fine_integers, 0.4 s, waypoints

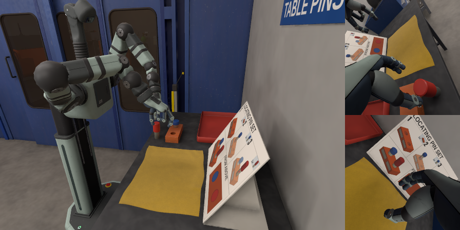R 500 -219 211, 0 0 -100, 100 0 0, 54, tips 13 6 104, 20 73 105, 6 73 105, -9 34 55. L 407 11 142, -1 0 -100, -43 90 0, 63, tips 13 -1 105, 20 -77 105, 5 -77 105, -8 -34 55. Base. Camera 697 -913 557, -19 90 -40, 98 20 -3
50045,-21913,21062,22135,22238,29,5446,1256,577,10413,1972,7255,10538,565,7311,10524,-857,3406,5543,40665,1091,14177,6900,-30566,-33,6338,1267,-121,10466,1958,-7688,10494,535,-7749,10524,-849,-3412,5546,0,0,0

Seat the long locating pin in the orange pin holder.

50034,-21947,21061,22136,22241,30,5464,1283,542,10441,1967,7250,10541,562,7359,10515,-855,3406,5553,40672,1150,12329,6902,-30562,-33,5515,1267,-521,10466,1958,-7288,10494,535,-7249,10523,-848,-3431,5558,-16,-6,0
